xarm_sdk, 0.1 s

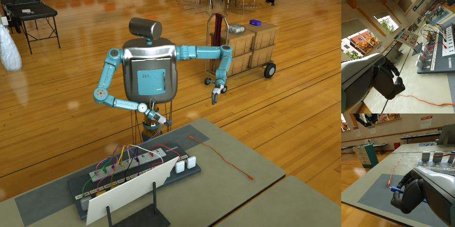R 344 92 101, -32 67 -67, 91 41 -2, 1, tips 18 34 107, 19 56 108, 6 45 62. L 472 351 293, 34 -16 -93, -84 39 -37, 0, tips 18 -36 106, 19 -58 108, 6 -43 75. Base. Camera 2022 -190 1244, -84 14 -53, 17 99 0
right.set_servo_cartesian([344.4, 91.6, 100.8, -178.4, -47.6, 113.3])
right.set_gripper_position(13)
right.move_thumb(17.8, 34.0, 106.6)
right.move_index(18.5, 56.2, 107.7)
right.move_middle(6.4, 44.7, 62.4)
left.set_servo_cartesian([471.9, 351.1, 293.0, -158.0, -0.3, -114.6])
left.set_gripper_position(0)
left.move_thumb(17.7, -36.2, 105.8)
left.move_index(18.7, -57.7, 107.6)
left.move_middle(6.3, -43.3, 74.6)
base.move(0.0, 0.0, 0.0)

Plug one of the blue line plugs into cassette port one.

right.set_servo_cartesian([350.0, 94.4, 157.4, -184.4, -45.5, 118.6])
right.set_gripper_position(0)
right.move_thumb(19.8, 46.0, 99.6)
right.move_index(20.5, 45.2, 100.7)
right.move_middle(6.5, 45.0, 62.8)
left.set_servo_cartesian([471.7, 351.2, 292.5, -158.1, -0.3, -114.6])
left.set_gripper_position(1)
left.move_thumb(17.6, -36.3, 105.9)
left.move_index(18.7, -57.8, 107.5)
left.move_middle(6.9, -43.3, 74.2)
base.move(0.3, -0.2, 0.0)
